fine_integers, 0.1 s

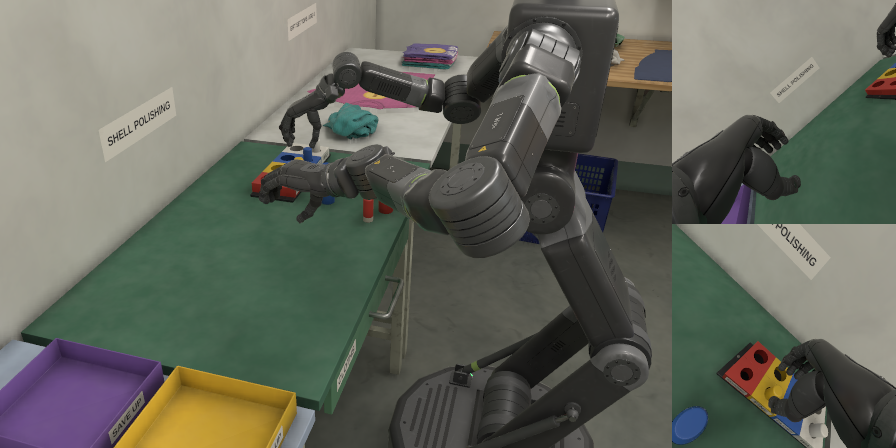R 571 -200 910, 7 1 -100, 99 15 7, 42, tips 15 18 124, 21 75 126, 4 76 125, -12 75 122, -27 78 109. L 425 256 981, 47 -12 -87, -85 22 -49, 51, tips 15 -14 124, 21 -80 126, 4 -79 126, -12 -80 121, -28 -82 109. Base. Camera 11 1246 1553, 27 -83 -50, -95 -30 -1
57061,-20045,90998,20193,23460,817,4204,1520,1817,12449,2137,7484,12582,370,7557,12509,-1232,7544,12188,-2704,7799,10927,42489,25586,98143,-16964,21925,-5669,5093,1513,-1382,12436,2112,-8002,12588,396,-7948,12557,-1231,-8018,12143,-2774,-8179,10902,0,0,0

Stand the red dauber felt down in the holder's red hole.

54707,-17534,92530,20022,23589,815,4205,1532,1826,12451,2133,7490,12580,368,7563,12505,-1228,7550,12184,-2708,7805,10925,42493,25590,98143,-16953,21915,-5674,5083,1524,-1316,12429,2107,-7985,12587,392,-7994,12565,-1227,-8086,12142,-2743,-8178,10931,2,0,-1
